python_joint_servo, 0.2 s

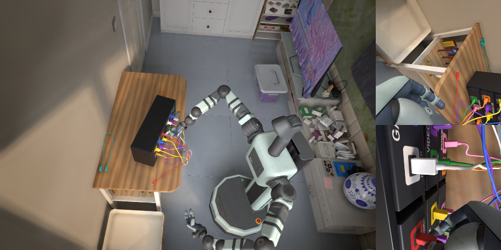R joints 125 74 40 106 30 15 105, 575 -402 181, 98 12 -14, -13 -9 -99, 0, tips 11 31 104, 14 49 105, 6 38 53, -8 36 47. L joints 100 49 40 87 -22 -34 54, 557 135 187, -1 -98 18, -49 16 85, 15, tips 12 -20 105, 13 -59 106, 6 -37 62, -8 -34 55. Torso joints 714. Base. Camera 733 476 1658, -18 -52 -83, -97 25 5
right.servo_j([2.173, 1.291, 0.696, 1.849, 0.519, 0.257, 1.841])
right.gripper.move(0.000)
right.move_thumb(0.011, 0.031, 0.104)
right.move_index(0.014, 0.049, 0.105)
right.move_middle(0.006, 0.038, 0.053)
right.move_ring(-0.008, 0.036, 0.047)
left.servo_j([1.751, 0.852, 0.695, 1.513, -0.378, -0.598, 0.944])
left.gripper.move(0.015)
left.move_thumb(0.012, -0.020, 0.105)
left.move_index(0.013, -0.059, 0.106)
left.move_middle(0.006, -0.037, 0.062)
left.move_ring(-0.008, -0.034, 0.055)
torso.move(0.714)
base.move(0.000, 0.000, 0.000)

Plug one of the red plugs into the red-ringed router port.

right.servo_j([2.175, 1.295, 0.695, 1.857, 0.522, 0.258, 1.840])
right.gripper.move(0.002)
right.move_thumb(0.013, 0.024, 0.104)
right.move_index(0.013, 0.054, 0.105)
right.move_middle(0.005, 0.037, 0.058)
right.move_ring(-0.008, 0.034, 0.052)
left.servo_j([1.751, 0.853, 0.695, 1.513, -0.378, -0.598, 0.943])
left.move_middle(0.006, -0.037, 0.063)
left.move_ring(-0.008, -0.034, 0.056)
